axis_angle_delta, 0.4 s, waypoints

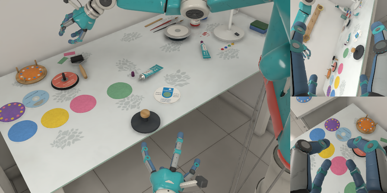R 769 -330 1102, 76 9 -65, -37 -76 -54, 44, tips 0 -29 123, 29 0 123, 0 29 123, -29 0 123. L 352 97 1016, 1 -100 -7, -95 1 -31, 126, tips 0 73 123, 73 0 123, 0 -73 123, -73 0 123. Camera 311 591 1666, 15 -73 -67, -99 -16 -5

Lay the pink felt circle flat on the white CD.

right position: 0.0 -0.1 -0.7; gripper: 4.4; thumb: 0.0 0.0 0.0; index: 0.0 0.0 0.0; middle: 0.0 0.0 0.0; ring: 0.0 0.0 0.0
left position: 0.0 0.0 -0.7; rotation: 0.07 -1.00 0.06 0.1
